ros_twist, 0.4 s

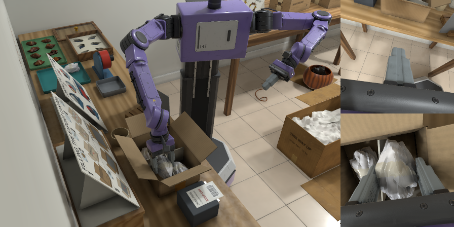R 656 -324 103, 20 7 -98, 33 -94 0, 61. L 414 154 266, 33 -77 -54, -92 -40 0, 0. Base. Camera 1464 -424 1013, -77 12 -62, 15 99 0

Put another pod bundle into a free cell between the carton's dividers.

right_twist: {linear: {x: -0.015, y: 0.041, z: -0.003}, angular: {x: 0.00, y: 0.00, z: 0.00}}
right_gripper: {position: 0.059}
left_twist: {linear: {x: 0.000, y: 0.000, z: 0.000}, angular: {x: 0.00, y: 0.00, z: 0.00}}
left_gripper: {position: 0.000}
cmd_vel: {linear: {x: 0.000, y: 0.000}, angular: {z: 0.000}}
